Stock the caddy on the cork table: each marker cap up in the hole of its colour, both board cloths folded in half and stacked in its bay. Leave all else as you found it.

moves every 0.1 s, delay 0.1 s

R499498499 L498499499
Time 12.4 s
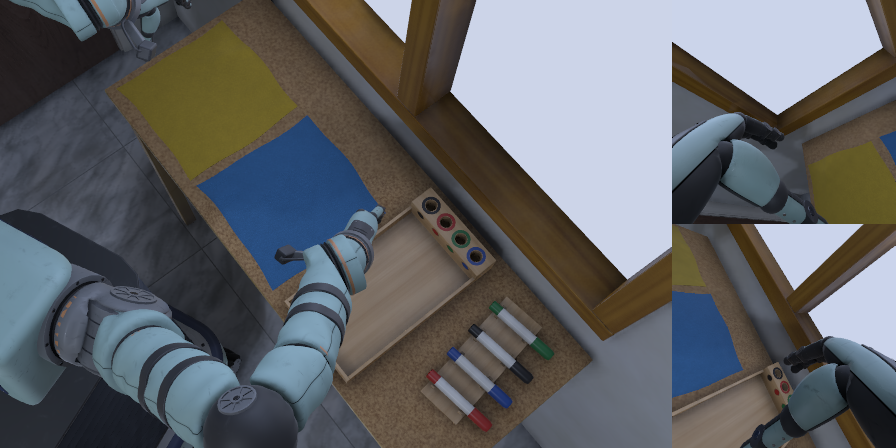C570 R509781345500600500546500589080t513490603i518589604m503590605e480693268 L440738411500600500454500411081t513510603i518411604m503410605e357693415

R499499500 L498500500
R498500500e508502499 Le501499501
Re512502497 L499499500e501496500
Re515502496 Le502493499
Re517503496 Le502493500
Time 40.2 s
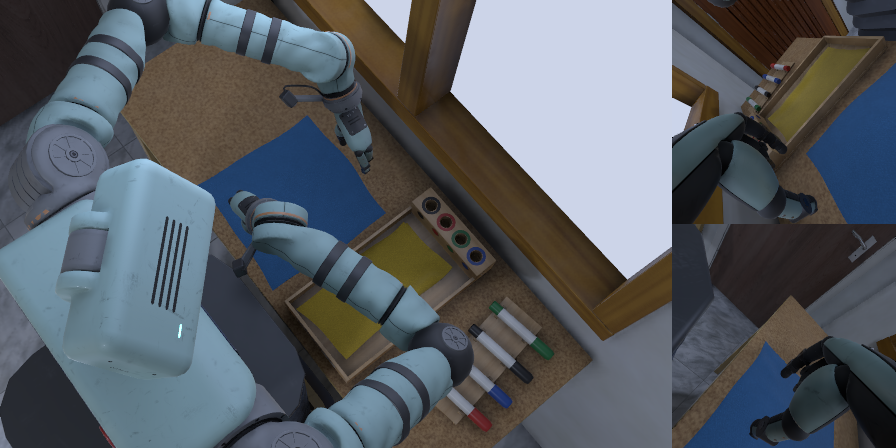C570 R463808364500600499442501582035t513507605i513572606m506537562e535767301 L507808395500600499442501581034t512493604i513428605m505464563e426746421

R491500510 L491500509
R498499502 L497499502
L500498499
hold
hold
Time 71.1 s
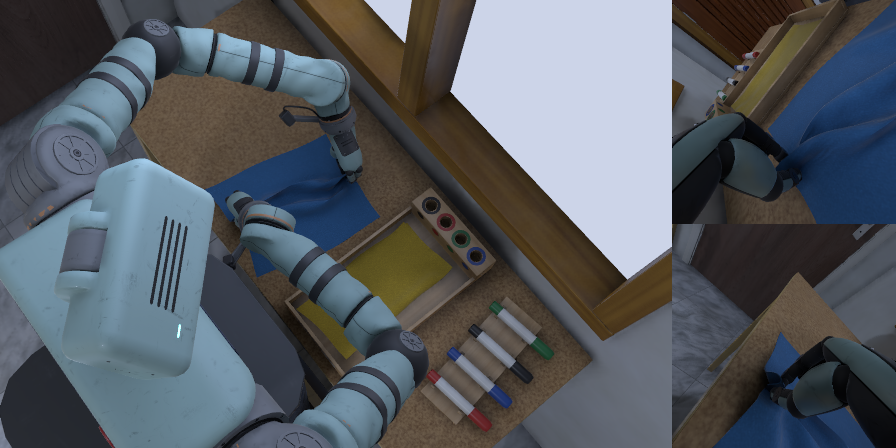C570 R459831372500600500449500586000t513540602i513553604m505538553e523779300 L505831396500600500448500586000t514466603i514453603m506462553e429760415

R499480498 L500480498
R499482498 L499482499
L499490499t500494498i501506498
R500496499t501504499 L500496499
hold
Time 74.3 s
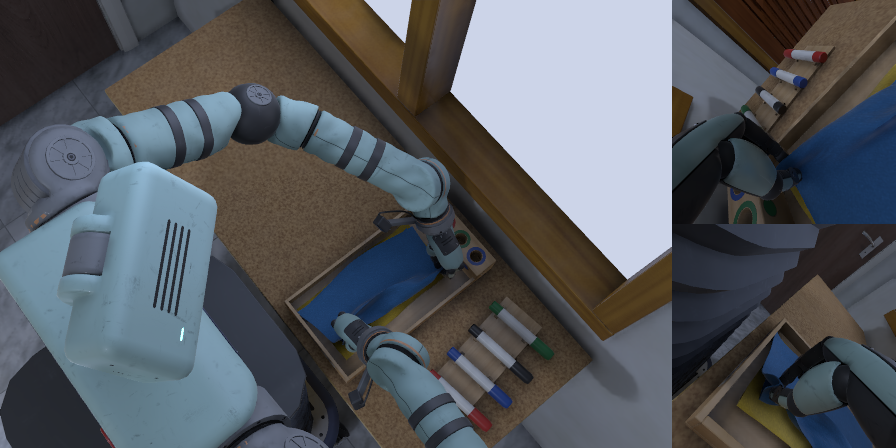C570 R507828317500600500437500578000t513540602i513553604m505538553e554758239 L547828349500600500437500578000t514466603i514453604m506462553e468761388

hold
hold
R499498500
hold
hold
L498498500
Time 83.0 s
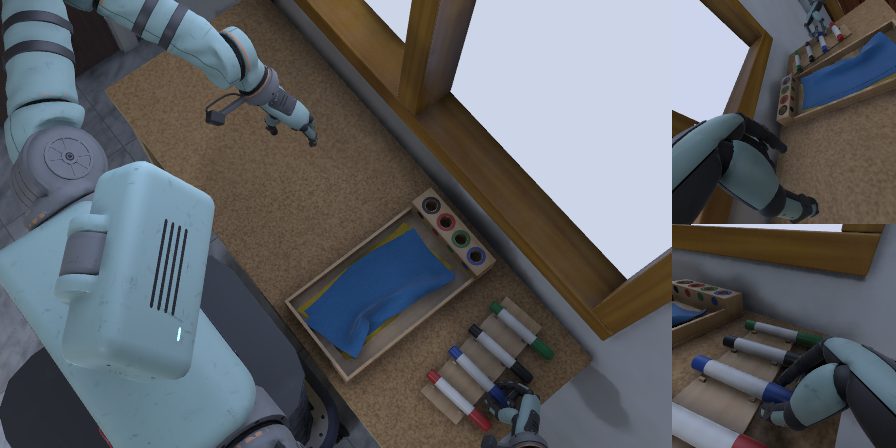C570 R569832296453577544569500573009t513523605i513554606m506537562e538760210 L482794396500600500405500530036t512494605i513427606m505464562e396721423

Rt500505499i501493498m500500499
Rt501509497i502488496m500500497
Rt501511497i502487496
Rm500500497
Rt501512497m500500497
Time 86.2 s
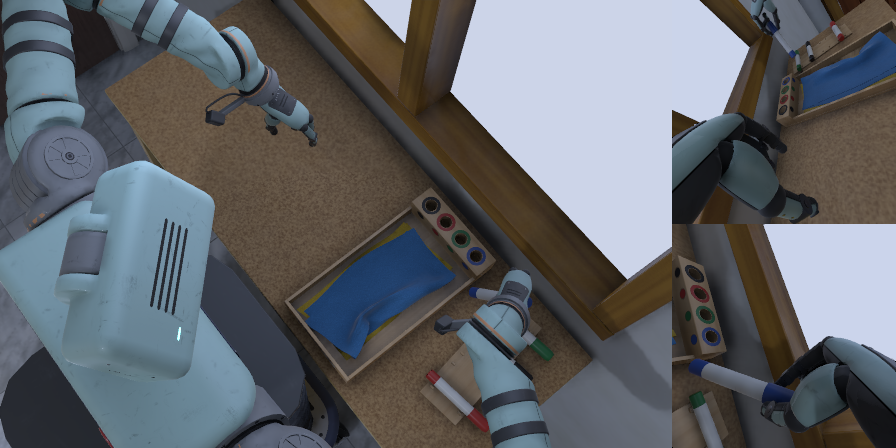C570 R570794329529596499539489591008t513524604i513552606m506538553e559740235 L482794396500600500405500530036t512494605i513427606m505464562e396721423

R491494526492495485500
R490496525492495485500
R489498524493495485500
R489500523493496485500
R488501521492496485500
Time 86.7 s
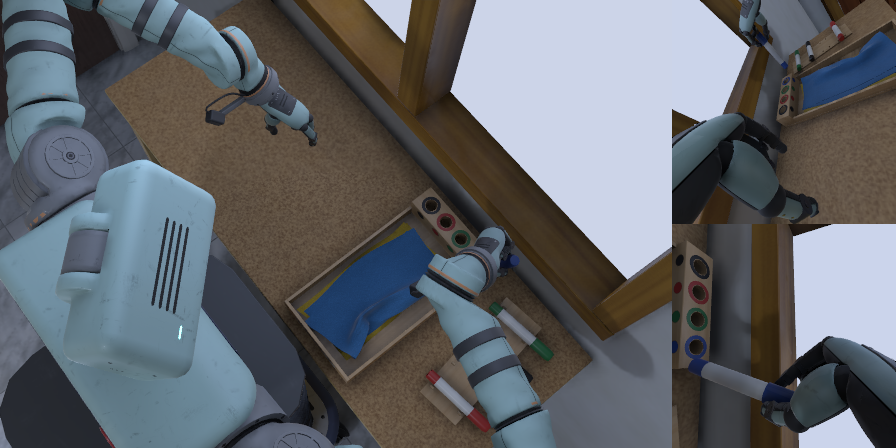C570 R566792343555583490528493596008t513524604i513552606m506538553e561746256 L482794396500600500405500530036t512494605i513427606m505464562e396721423

R487503519492495485500
R488504517494496488500
R491504513496497491500
R495503507498498495500
hold
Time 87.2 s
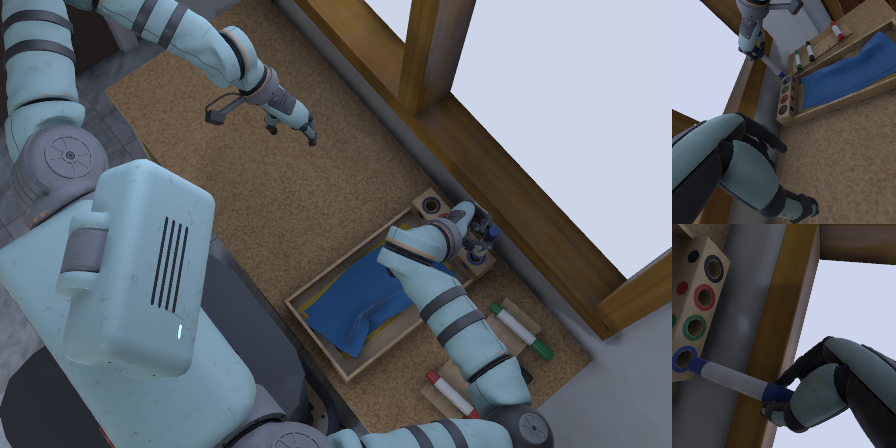C570 R561794354574565485520500598008t513524604i513552606m506538553e557753272 L482794396500600500405500530036t512494605i513427606m505464562e396721423

hold
hold
hold
R500499498
R500499497e501496500
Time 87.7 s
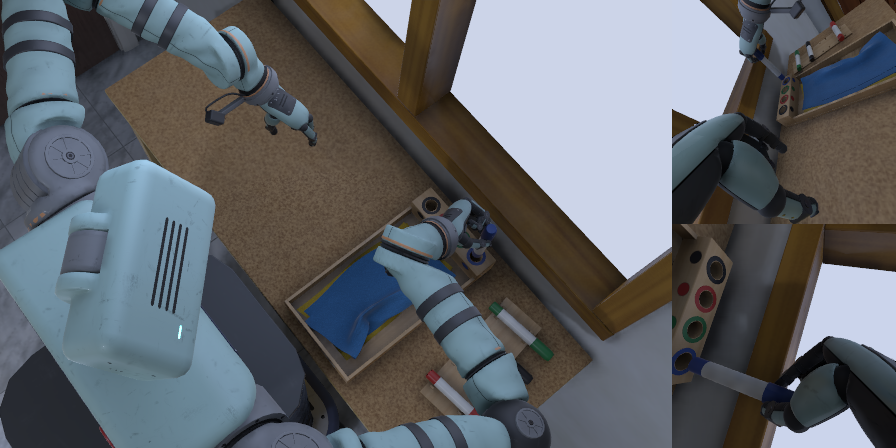C570 R561794354575564485519500598008t513524604i513552606m506538553e557753273 L482794396500600500405500530036t512494605i513427606m505464562e396721423

R500499498
hold
hold
R500503499
R500508500499500500500
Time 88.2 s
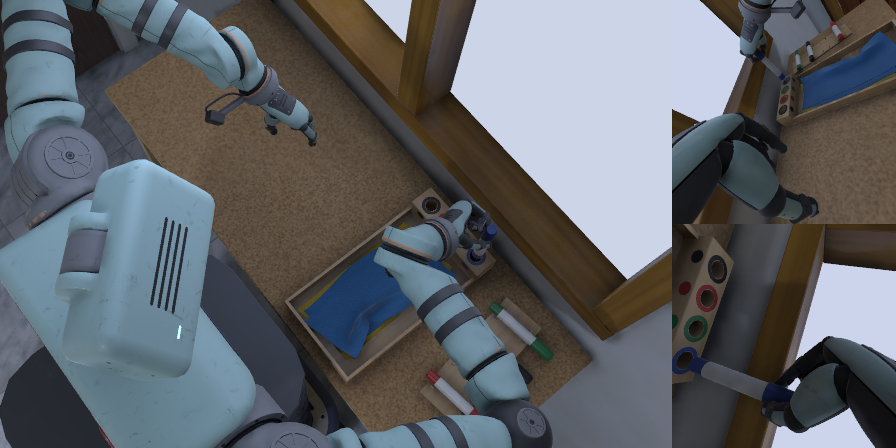C570 R561794354575564485519500598008t513524604i513552606m506538553e557752272 L482794396500600500405500530036t512494605i513427606m505464562e396721423

R499509500
R499509499
R500511499
R500512499
R499513499
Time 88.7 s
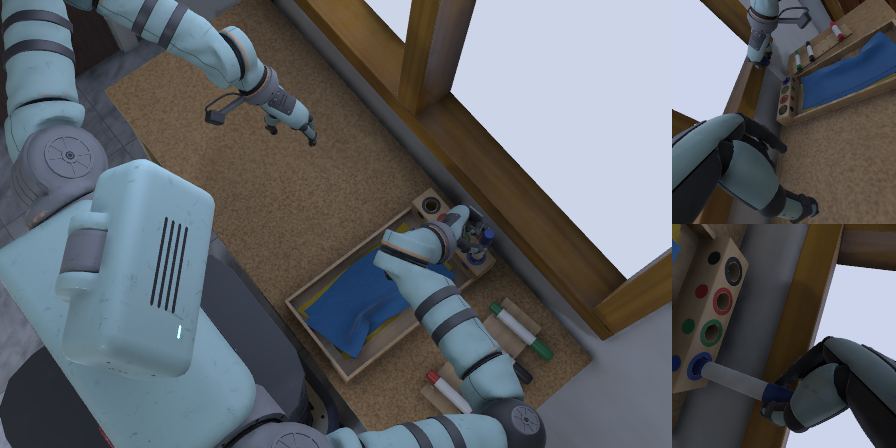C570 R561801354575564485519501598008t513524604i513552606m506538553e556755273 L482794396500600500405500530036t512494605i513427606m505464562e396721423

R499514499
R500512499
R500507499
R499503498
hold
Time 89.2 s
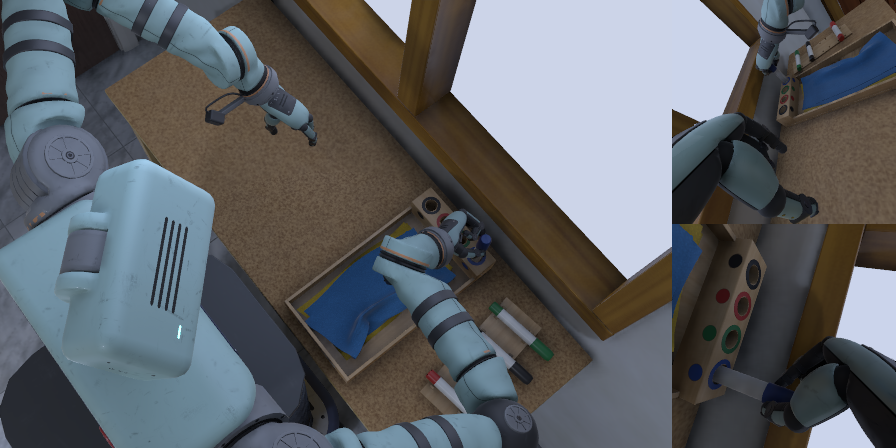C570 R561808354575564485519501598008t513524604i513552606m506538553e555758273 L482794396500600500405500530036t512494605i513427606m505464562e396721423

hold
R500499499
Rt501508498i501491497
Rt500503499i500497499
Rt500499500i500501500
Rt500499500i500501500
Rt500498500i500502500
Rt500498500i500502500
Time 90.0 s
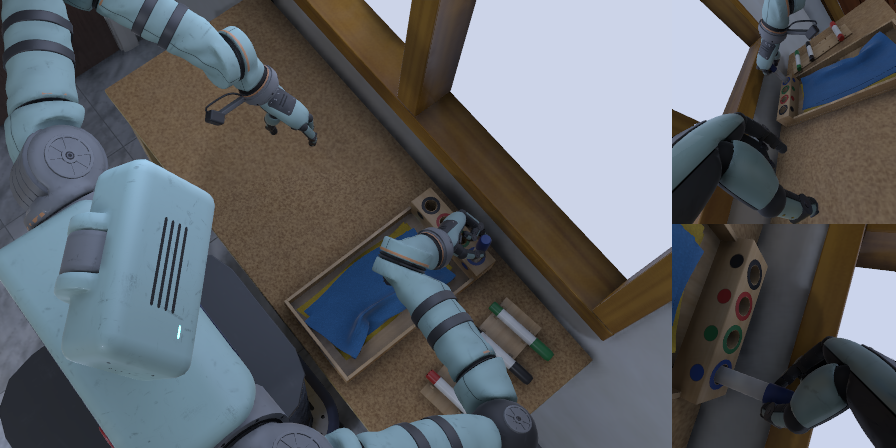C570 R561808354575564485519501598011t512522604i513554606m506538553e554758273 L482794396500600500405500530036t512494605i513427606m505464562e396721423

Rt500494500i500507500m500500501
Rm500501503
Rt500497501m500498506
Rm500498506
R499497499m499499506
R492494497e501498502
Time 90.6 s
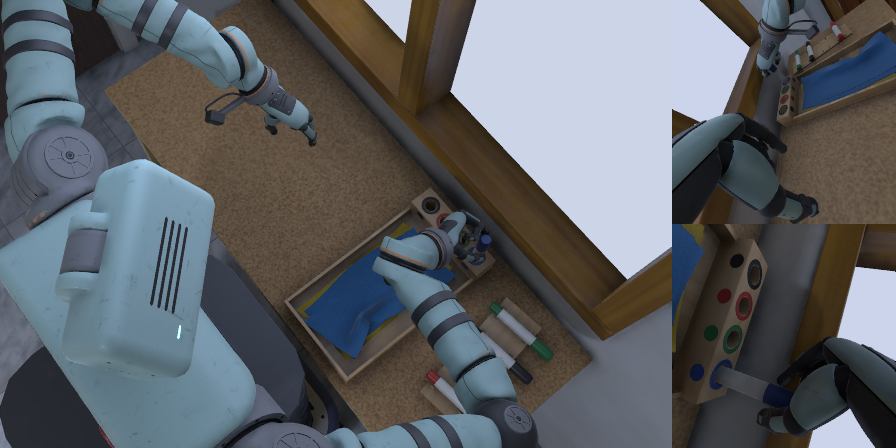C570 R561808354575564485519501598018t512517605i513561606m506536559e554759273 L482794396500600500405500530036t512494605i513427606m505464562e396721423

R485490494i500501500m500500503
R479486490501501502500
R477484487503502505500t501499500m500500501
R479485483505503510500
R483486481507504513500i500501500e502500482
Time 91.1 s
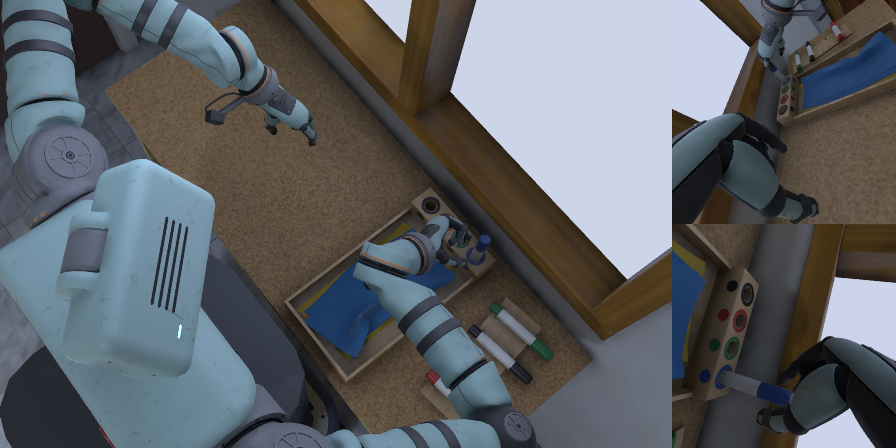C570 R551802350571569486521499598019t513517605i513562606m505536562e554760271 L482794396500600500405500530036t512494605i513427606m505464562e396721423

R487488479508505515500t500499500e504497478
R491491477508506516500
R495493476508506515500t500499500
R498494475508505515500t500499500i500501500 L500498499
R502497474508505516500
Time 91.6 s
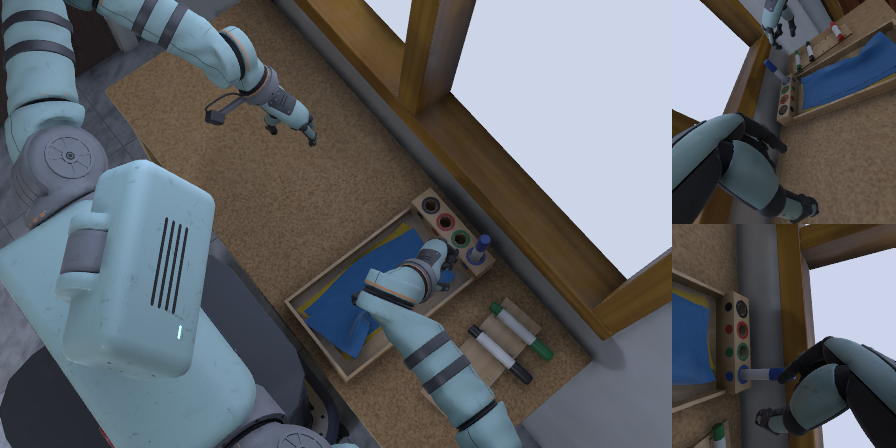C570 R545798338547588492531492595021t513516605i513563606m505536562e556759257 L482794396500600500405500530036t512494605i513427606m505464562e396721423

R506499473508505516500
R510501474508505516500
R513503474509505515500
R516505475509505515500
R519507476508505516500
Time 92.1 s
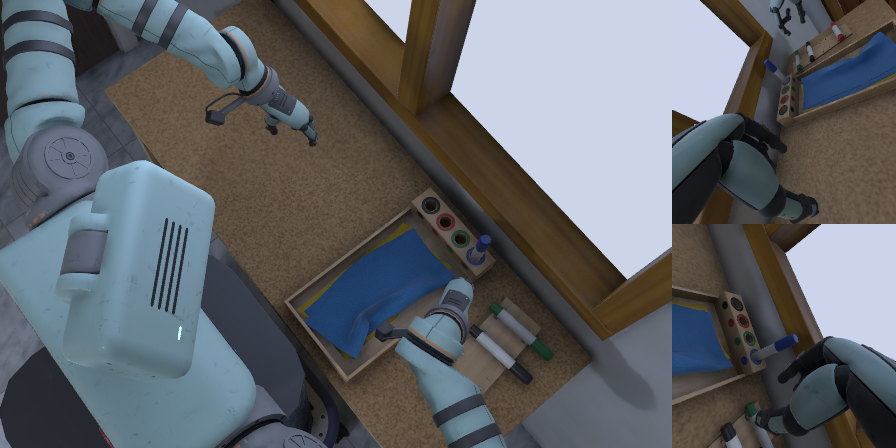C570 R550799324518598504543489590021t513516605i513564606m505536562e555751233 L482794396500600500405500530036t512494605i513427606m505464562e396721423

R523509478508505516500e492475470
R525510480508505516500
R527511482509505516500
R528513484509505516500
R529514486508505516500
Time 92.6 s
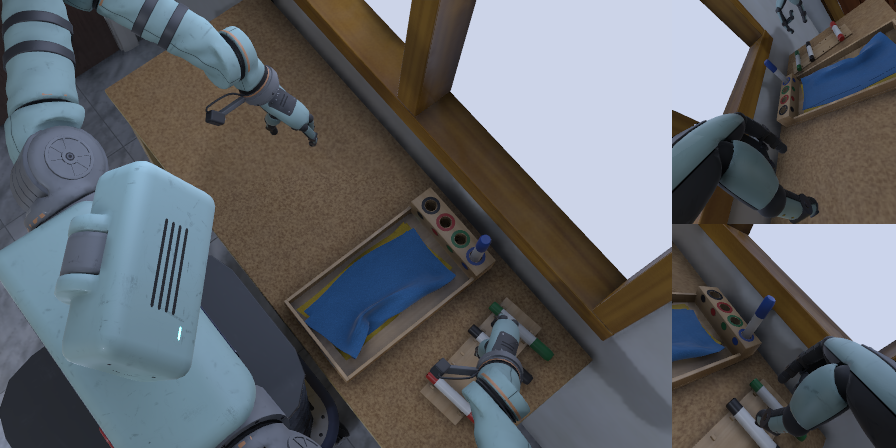C570 R563805314488598519555491583022t513516605i513564606m505536562e551739218 L482794396500600500405500530036t512494605i513427606m505464562e396721423

R529514489508505515500
R527513493508505512500e508492512
R524511496506504510500
R521510498505504509500
R521513500506504511500
